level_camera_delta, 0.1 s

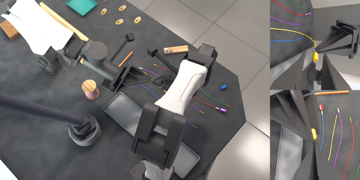R -25 937 501, -48 85 24, 47 1 88, 2. L -50 938 516, 82 38 -43, 18 -88 -43, 36. Camera 1073, -8 89 45, 100 9 0

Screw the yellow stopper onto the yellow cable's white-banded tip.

R500500500500500500498 L500501500464483519500
